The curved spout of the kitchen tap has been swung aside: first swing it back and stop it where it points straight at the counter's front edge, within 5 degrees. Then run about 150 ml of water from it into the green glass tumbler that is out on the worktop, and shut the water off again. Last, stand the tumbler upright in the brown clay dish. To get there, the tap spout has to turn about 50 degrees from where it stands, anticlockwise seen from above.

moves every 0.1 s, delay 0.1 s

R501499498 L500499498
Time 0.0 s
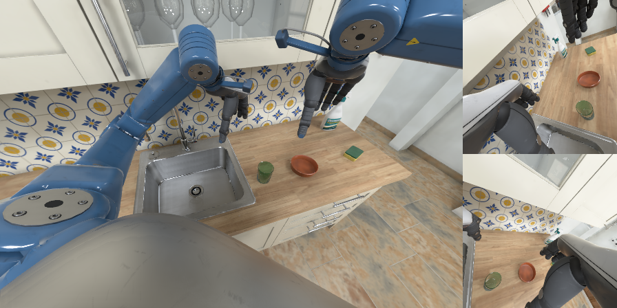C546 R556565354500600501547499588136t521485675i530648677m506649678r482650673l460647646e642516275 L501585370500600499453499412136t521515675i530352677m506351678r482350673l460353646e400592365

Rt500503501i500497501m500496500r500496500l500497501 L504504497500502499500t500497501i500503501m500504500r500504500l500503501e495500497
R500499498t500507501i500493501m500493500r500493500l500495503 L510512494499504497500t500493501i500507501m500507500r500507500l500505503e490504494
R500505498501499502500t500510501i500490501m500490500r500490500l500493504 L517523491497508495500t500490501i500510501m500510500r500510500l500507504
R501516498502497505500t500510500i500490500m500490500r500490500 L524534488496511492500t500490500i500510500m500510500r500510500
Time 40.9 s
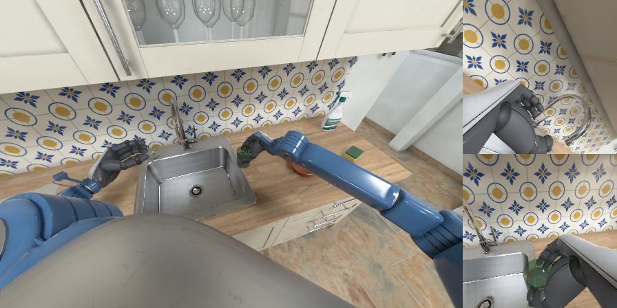C546 R522636385443582511519499598062t521525676i530609678m506608678r482602673l461605655e636604276 L407616370589500545545500411060t521474677i530393678m506393678r482392673l461389655e353601208

R560499500499511500500
R559498501499511500500
R559499501500510500500
R559499501500510499500
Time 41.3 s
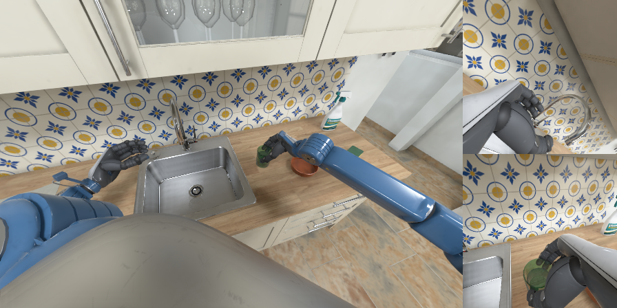C546 R546636386445581520534500594062t521525676i530609678m506608678r482602673l461605655e646602264 L407616370589500545545500411060t521474677i530393678m506393678r482392673l461389655e353601208

R560499500500511499500
R559498500500511500500
R559499500500511500500
R557498501500511500500
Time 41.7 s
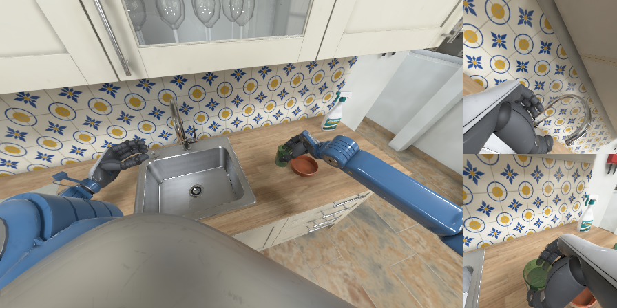C546 R570636387449581528548500588062t521525676i530609678m506608678r482602673l461605655e653600253 L407616370589500545545500411060t521474677i530393678m506393678r482392673l461389655e353601208

R555499501500510499500
R549498501500509499500
R541498500500507500500
R530498499500506500500
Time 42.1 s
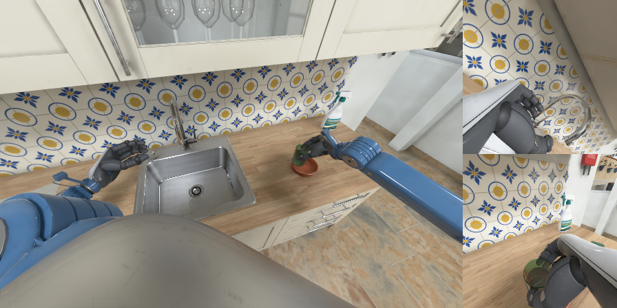C546 R591636389453581534558500581062t521525676i530609678m506608678r482602673l461605655e657598246 L407616371589500545545500411060t521474677i530393678m506393678r482392673l461389655e353601209

R522498499500505499500
R512498499
hold
R500498498500500500500
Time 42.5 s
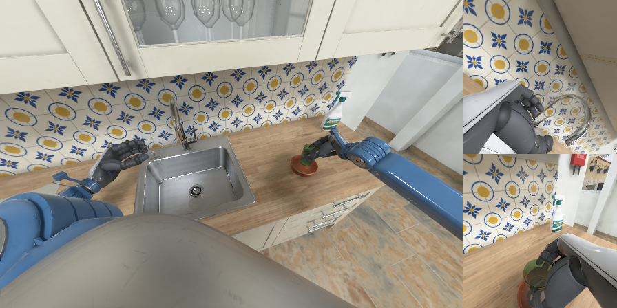C546 R597636389455582536562500579062t521525676i530609678m506608678r482602673l461605655e658598244 L407616371589500545545500411060t521474677i530393678m506393678r482392673l461389655e353601209

hold
R500498498
R500503499
R500509499
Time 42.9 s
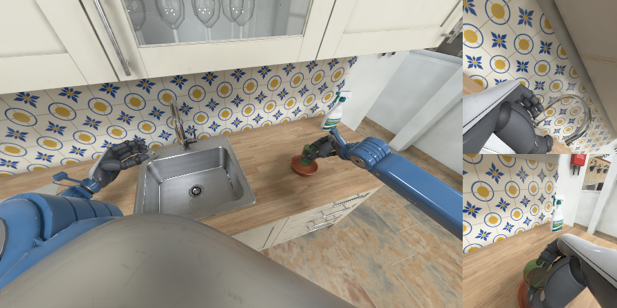C546 R597637389455582536562500578062t521525676i530609678m506608678r482602673l461605655e658598244 L407616371589500545545500411060t521474677i530393678m506393678r482392673l461389655e353601209

R500515499
R501517499t503518497i499488498
R501516499
R501513499
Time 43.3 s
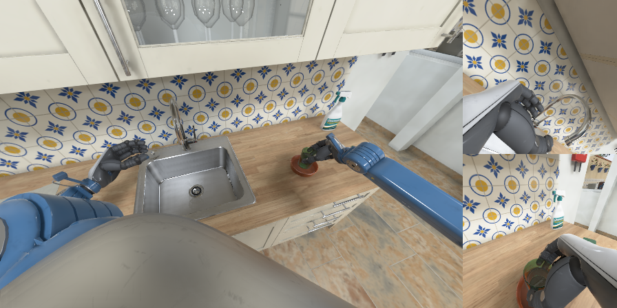C546 R597644389455582535562500579062t521525676i529609678m505608678r482602673l461605655e657601243 L407616371589500545545500411060t521474677i530393678m506393678r482392673l461389655e353601209

R501509498
R500506498
R500504499
R500504499
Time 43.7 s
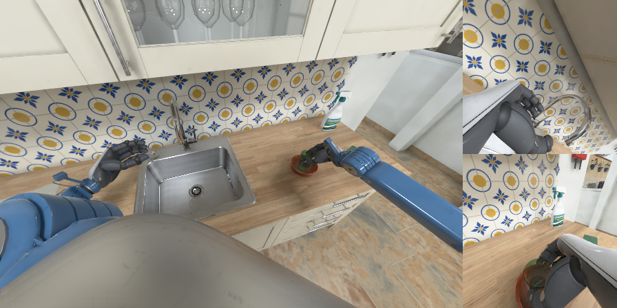C546 R597647389455582536562500579062t522525676i529609678m505608678r482602673l461605655e656603243 L407616371589500545545500411060t521474677i530393678m506393678r482392673l461389655e353601209

R501502499
hold
hold
Rt500509499i500494499m500496499
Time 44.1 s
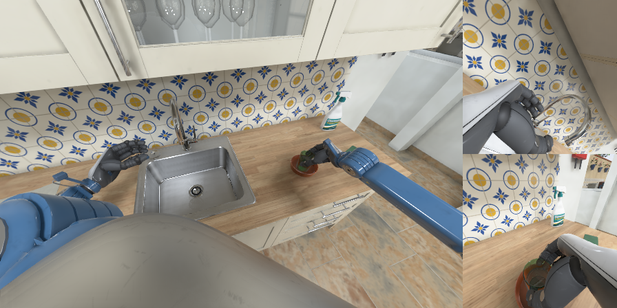C546 R597648390455582536562500579062t522525676i529608678m505607678r482602673l461605655e656603243 L407616371589500545545500411060t521474677i530393678m506393678r482392673l461389655e353601209

R502498498t499500500i499500500m499500500
Rt500499500i500501500m500501500r500501500l500501500
R502497498i500501500m500501500
R502496497i500501500m500501500r500502500l500502500
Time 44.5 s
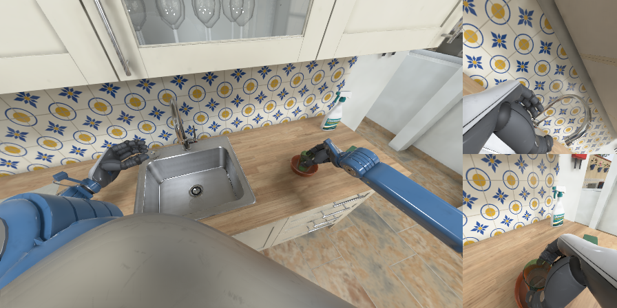C546 R597648389455582536562500578065t522522677i529610678m505608678r482602673l461605655e656603243 L407616371589500545545500411060t521474677i530393678m506393678r482392673l461389655e353601209

R502493497t501500500i500501500m500502500r500502500l500502500
R504487496t500496500i500505500m500505500r500505500l500506500
R507480494t500492500i500508500m500508500r500511500l501509500
R512470490t499489500i501510500m500510500r500516500l500516500
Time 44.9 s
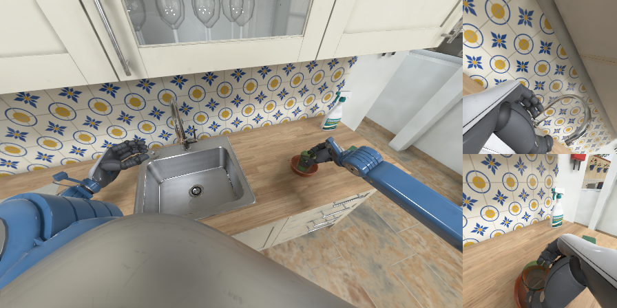C546 R599644388455582536562500578075t522518677i529615678m505614678r482609673l461612655e658601242 L407616371589500545545500411060t521474677i530393678m506393678r482392673l461389655e353601209

R515462487t499490500i501510500m501510500r500516499l500516500
R519455485t500490500i501510500m501510500r500514499l500512499
R520453484t500490500i500511500m500511500r500512500l500508498
R521455483r500508500l500506498
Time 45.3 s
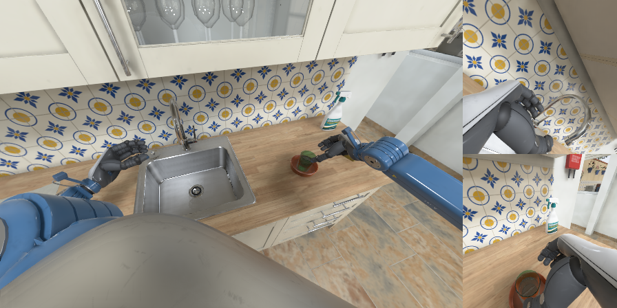C546 R605627383455582536562499578102t521505677i530629678m506628678r482629673l461630654e663592236 L407616371589500545545500411060t521474677i530393678m506393678r482392673l461389655e353601209

R520459484t500496500
R516467487
R511477490
R506487495
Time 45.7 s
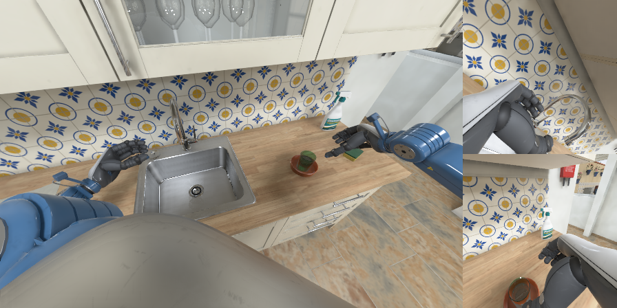C546 R612614378455582536562500578110t521501677i530632678m505632678r482633673l461633653e667584231 L407616371589500545545500411060t521474677i530393678m506393678r482392673l461389655e353601209

hold
R500499499
hold
hold
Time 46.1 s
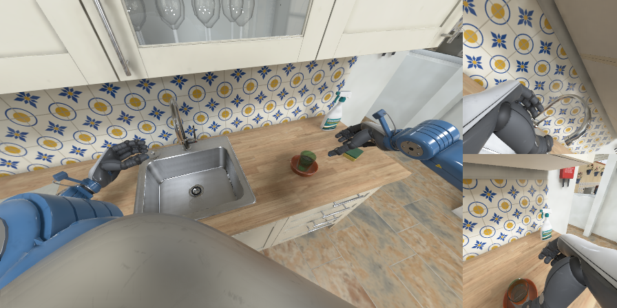C546 R612613377455582536562500578110t521501677i530632678m505632678r482633673l461633653e667584230 L407616371589500545545500411060t521474677i530393678m506393678r482392673l461389655e353601209

hold
hold
hold
hold
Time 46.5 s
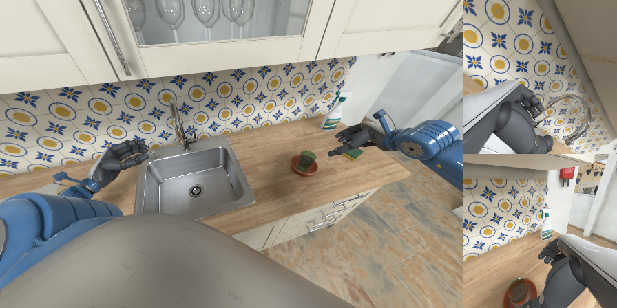C546 R612613377455582536562500579110t521501677i530632678m505632678r482633673l461633653e667584231 L407616371589500545545500411060t521474677i530393678m506393678r482392673l461389655e353601209

hold
hold
hold
hold
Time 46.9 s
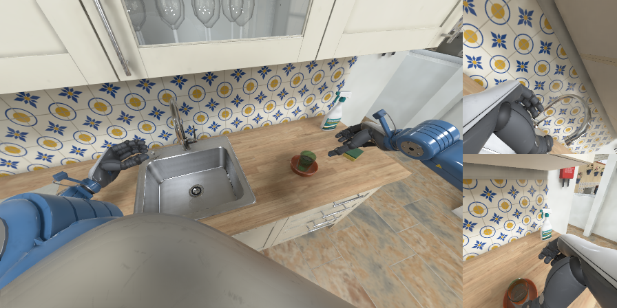C546 R612613377455582536562500579110t521501677i530632678m505632678r482633673l461633653e667584231 L407616371589500545545500411060t521474677i530393678m506393678r482392673l461389655e353601209

hold
hold
hold
hold
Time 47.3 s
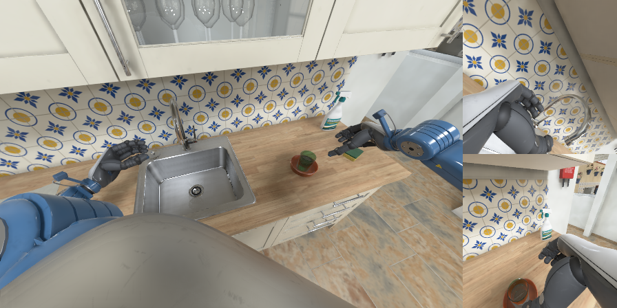C546 R612613377455582536562500579110t521501677i530632678m505632678r482633673l461633653e667584231 L407616371589500545545500411060t521474677i530393678m506393678r482392673l461389655e353601209

done
